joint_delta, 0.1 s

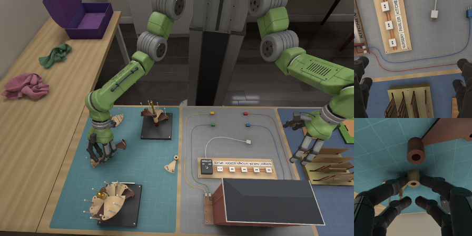R joints 22 -1 36 54 30 -67 -93, 617 -369 29, 56 -4 -83, 8 100 0, 17, tips 18 -15 147, 18 17 147, -18 11 146, -18 -10 146. L joints 30 -23 67 67 140 138 101, 438 348 139, 13 -16 -98, -99 -1 -13, 126, tips 18 74 147, 18 -74 147, -18 -74 147, -18 74 147. Torso joints 759. Base. Camera 794 17 734, -52 -15 -84, -23 97 -3

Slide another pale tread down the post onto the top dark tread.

Rt500500500i500500500m500496500r500505500 B500500500
